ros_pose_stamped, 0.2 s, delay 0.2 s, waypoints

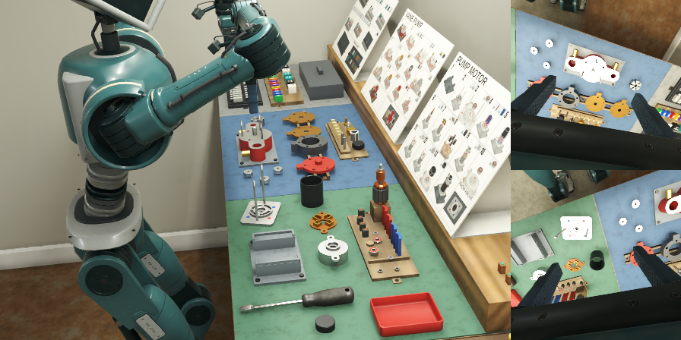R 339 30 282, 0 0 -100, 16 99 0, 104. L 325 346 303, 0 0 -100, 0 100 0, 110. Base. Camera 153 -1460 845, 10 89 -45, 98 -15 -8
right_pose: {position: {x: 0.3390, y: 0.0297, z: 0.2825}, orientation: {x: 0.078, y: 0.997, z: 0.001, w: 0.002}}
right_gripper: {position: 0.1040}
left_pose: {position: {x: 0.3247, y: 0.3462, z: 0.3033}, orientation: {x: 0.000, y: -1.000, z: 0.002, w: 0.001}}
left_gripper: {position: 0.1100}
base: {forward: 0.0000, left: 0.0000, turn_left: 0.000}

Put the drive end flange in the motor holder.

right_pose: {position: {x: 0.3325, y: -0.0122, z: 0.1910}, orientation: {x: 0.121, y: 0.993, z: 0.000, w: 0.002}}
left_pose: {position: {x: 0.3266, y: 0.3489, z: 0.3025}, orientation: {x: 0.000, y: -1.000, z: 0.000, w: 0.000}}
base: {forward: 0.0002, left: 0.0000, turn_left: 0.000}
